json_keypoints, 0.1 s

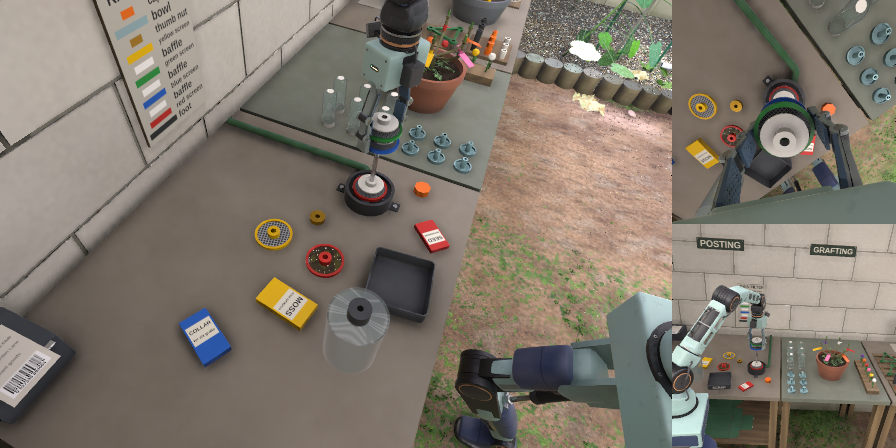R 532 -326 186, -1 0 -100, -54 -84 0, 77. Base. Camera 468 301 666, 13 -62 -78, -95 -30 8
{"arm": {"points": [532.5, -325.9, 305.9, 557.9, -285.5, 185.7, 505.4, -366.4, 186.1]}, "base": [0.0, 0.0, 0.000]}

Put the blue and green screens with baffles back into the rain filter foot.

{"arm": {"points": [532.3, -325.8, 300.7, 555.6, -288.8, 180.5, 507.4, -363.0, 180.9]}, "base": [-0.1, 0.1, 0.000]}
